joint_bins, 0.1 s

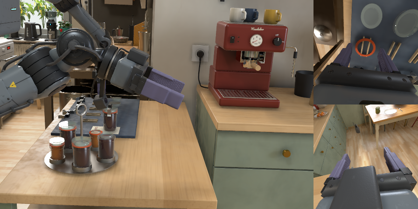R joints -7 22 -6 135 10 -59 16, 526 -291 1134, 93 -9 -36, -10 -100 1, 94. L joints 65 80 -122 50 -39 29 -105, 235 785 847, -1 -1 -100, -1 -100 1, 69. Torso joints 513. Base. Camera 472 -960 1302, 2 96 -28, 100 -1 4

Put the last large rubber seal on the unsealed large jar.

128 128 128 128 128 128 128 255 124 126 128 126 132 130 131 187 128 128 128 128
